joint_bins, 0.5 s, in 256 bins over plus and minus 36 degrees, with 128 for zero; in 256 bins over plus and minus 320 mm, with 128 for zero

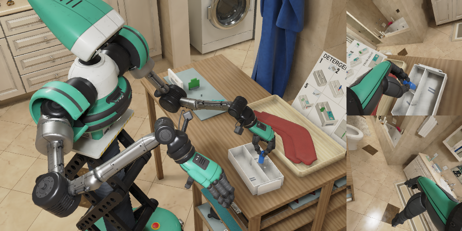R joints 75 59 -49 103 -116 88 -145, 536 -279 388, 0 0 -100, 100 0 0, 96, tips 15 -12 123, 21 106 124, 4 106 125, -13 107 122, -28 104 102. L joints 29 12 -17 89 4 -78 25, 587 186 123, 0 0 -100, -99 -14 0, 3, tips 16 -36 124, 24 -54 126, 6 -55 125, -10 -42 56, -22 -41 51. Torso joints 343. Base. Camera 774 -922 1196, -35 70 -62, 91 40 -7

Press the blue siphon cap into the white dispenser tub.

128 128 128 128 128 128 128 255 128 128 128 128 128 128 128 128 128 128 128 128 128 128 128 128 127 127 125 127 131 128 0 128 128 128 128 128 128 128 128 128 128 128 128 128 128 128 128 128 128 128
